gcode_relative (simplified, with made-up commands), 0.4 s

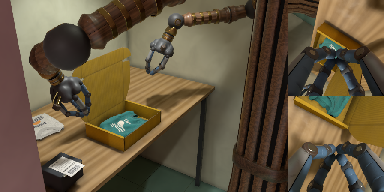R 615 -95 222, 20 44 -88, 98 -16 14, 9, tips 0 -14 179, 14 0 179, 0 14 179, -14 0 179. L 516 404 215, -11 -47 -88, 10 87 -48, 7, tips 0 13 178, 12 0 177, 0 -13 177, -12 0 177. Base. Camera -461 1039 829, 64 -64 -43, -71 -70 -1

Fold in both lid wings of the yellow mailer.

T1 G91 G1 X16.5 Y-0.9 Z-0.2 A6.7 B-5.2 C8.4 S8.5
T2 G91 G1 X17.6 Y5.8 Z1.6 A-6.7 B6.4 C8.1 S9.3
T2 M100 (thumb) 0.0 3.0 2.2
T2 M100 (index) 3.0 -0.1 2.9
T2 M100 (middle) 0.0 -4.2 3.3
T2 M100 (ring) -4.2 -0.1 3.3
